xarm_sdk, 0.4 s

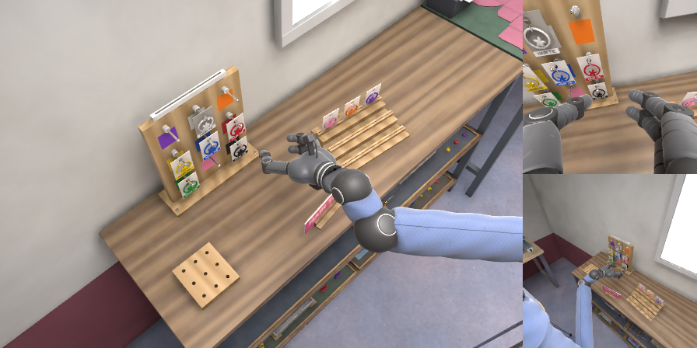R 737 -219 182, 85 -25 -46, -36 -92 -17, 59, tips 0 -41 177, 15 40 178, -15 39 178. Base. Camera 340 300 1069, 37 -41 -83, -79 -61 -5
arm.set_servo_cartesian([736.7, -218.9, 181.5, -159.5, -60.3, -39.4])
arm.set_gripper_position(328)
arm.move_thumb(0.0, -41.5, 176.7)
arm.move_index(15.2, 40.4, 178.2)
arm.move_middle(-15.2, 39.4, 177.8)
base.move(0.0, 0.0, 0.0)

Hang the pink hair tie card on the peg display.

arm.set_servo_cartesian([697.5, -331.5, 161.9, -159.4, -60.7, -41.4])
arm.set_gripper_position(331)
arm.move_thumb(0.0, -41.7, 176.8)
arm.move_index(15.2, 40.6, 178.3)
arm.move_middle(-15.2, 39.7, 177.8)
